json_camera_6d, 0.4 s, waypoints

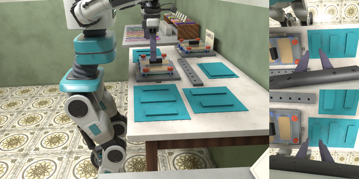R 82 -144 1043, 4 92 40, -9 40 -91, 38. L 76 -326 1467, 5 92 39, -12 -39 91, 39. Base. Camera 437, -5 -92 -40
{"right": {"position": [0.082, -0.144, 1.043], "rotation": [0.995, -0.003, -0.102, -0.092, 0.400, -0.912], "gripper": 0.038}, "left": {"position": [0.076, -0.326, 1.467], "rotation": [-0.991, 0.091, -0.094, -0.122, -0.386, 0.914], "gripper": 0.039}, "base": [0.000, 0.000, 0.000]}

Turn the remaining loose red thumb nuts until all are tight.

{"done": true}
